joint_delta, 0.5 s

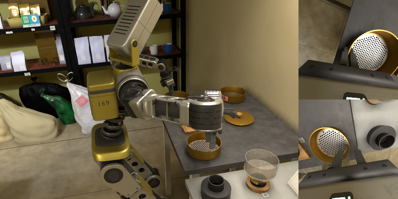R joints 113 59 -122 129 -88 73 -111, 338 -221 898, 0 1 -100, -4 -100 -1, 34. L joints -45 81 28 122 66 -66 37, 351 405 834, 28 2 -96, 9 -100 0, 4. Torso joints 379. Base. Camera -48 -1076 1566, 15 88 -45, 98 -20 -6

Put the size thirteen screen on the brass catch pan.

R500500500500499501502500 L533512543528547432494496 B500500500
